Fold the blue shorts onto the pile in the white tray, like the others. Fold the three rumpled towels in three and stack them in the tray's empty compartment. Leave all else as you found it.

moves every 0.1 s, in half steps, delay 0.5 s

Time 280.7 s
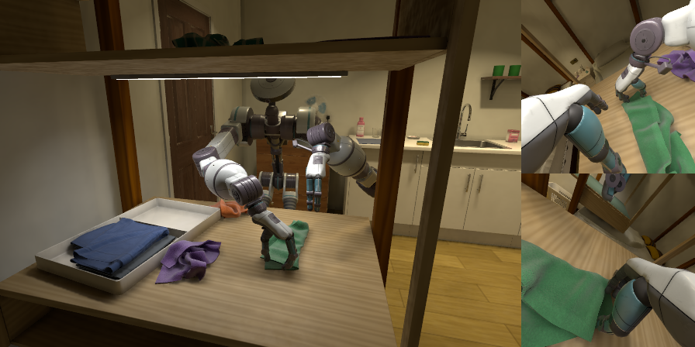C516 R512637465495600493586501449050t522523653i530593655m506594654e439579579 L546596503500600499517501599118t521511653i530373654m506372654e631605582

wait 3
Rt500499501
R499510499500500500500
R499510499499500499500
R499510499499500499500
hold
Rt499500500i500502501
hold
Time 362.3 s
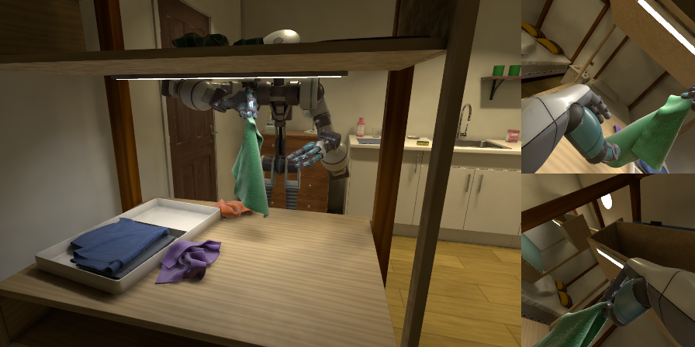C516 R490524523524557422556426463000t520545652i530564655m506563655e383495656 L533567541409531475473500596057t521481653i530404654m506403655e613614670

hold
hold
hold
hold
hold
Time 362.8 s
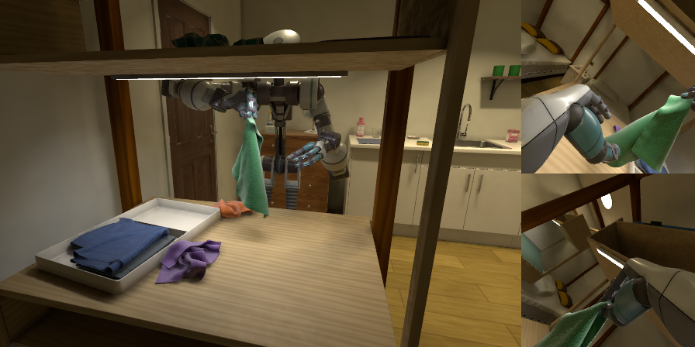C516 R490524523524557422556426463000t520545652i530564655m506563655e383495656 L533567541409531475473500596057t521481653i530404654m506403655e613614670

hold
hold
hold
hold
hold
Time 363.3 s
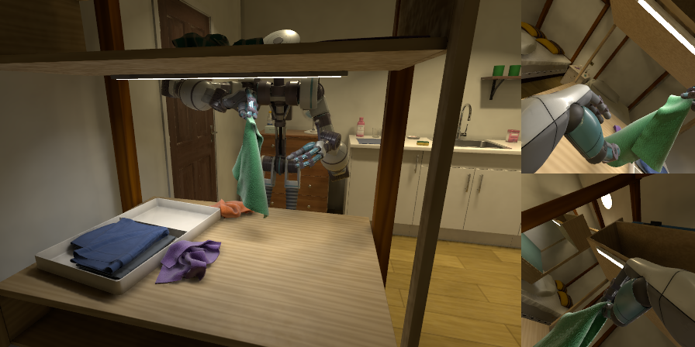C516 R490524523524557422556426463000t520545652i530564655m506563655e383495656 L533567541409531475473500596057t521481653i530404654m506403655e613614670

L483506494500510506500t500497500i500502500m500503500
L465514486501522510500t500495500i500505500m500505500
L460518480501526513500t500495500m500505500
L461516479501526513500t500495500i500505500m500505500
L460516480498526513500i500501500m500501500
L458514481498526513500t501489498i500507499m500504499
